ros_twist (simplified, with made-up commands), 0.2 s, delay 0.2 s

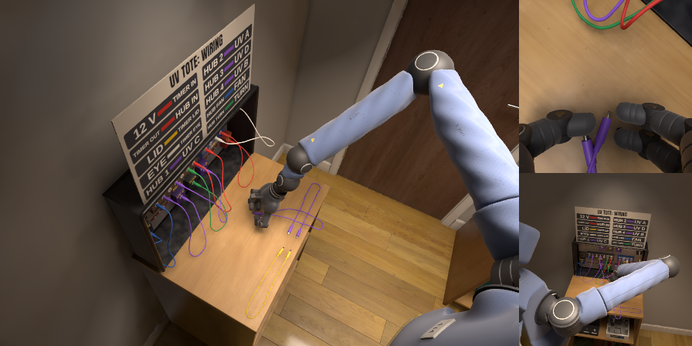R 759 -153 8, 28 23 -93, 83 -54 12, 19, tips 0 -22 158, 15 20 160, -15 20 160. Base. Camera 311 341 1132, 41 -45 -79, -68 -73 7

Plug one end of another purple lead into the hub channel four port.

twist: {linear: {x: 0.000, y: 0.000, z: 0.000}, angular: {x: 0.00, y: 0.00, z: 0.00}}
gripper: {position: 0.009}
thumb: {thumb_x: 0.000, thumb_y: 0.000, thumb_z: 0.000}
index: {index_x: 0.000, index_y: 0.000, index_z: 0.000}
middle: {middle_x: 0.000, middle_y: 0.000, middle_z: 0.000}
cmd_vel: {linear: {x: 0.000, y: 0.000}, angular: {z: 0.00}}
